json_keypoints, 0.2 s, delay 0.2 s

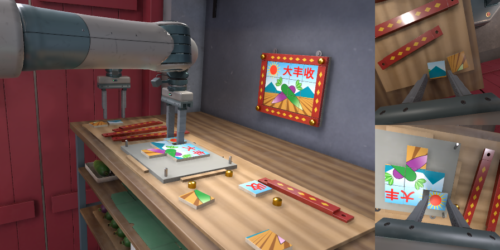R 653 178 37, 0 0 -100, -8 100 0, 57. L 547 561 42, 0 0 -100, -100 4 0, 65. Base. Camera 190 -777 350, 46 86 -24, 89 -46 4
{"right": {"points": [653.8, 177.5, 157.0, 656.5, 139.5, 36.9, 650.3, 216.1, 37.1]}, "left": {"points": [546.8, 560.7, 161.6, 504.7, 562.9, 41.5, 589.5, 559.2, 41.7]}, "base": [0.0, 0.0, 0.000]}

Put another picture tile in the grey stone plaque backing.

{"right": {"points": [651.9, 176.7, 155.4, 655.4, 131.3, 35.3, 648.0, 222.9, 35.6]}, "left": {"points": [546.3, 560.5, 161.8, 504.2, 562.8, 41.7, 589.0, 559.0, 41.9]}, "base": [0.2, 0.0, 0.000]}
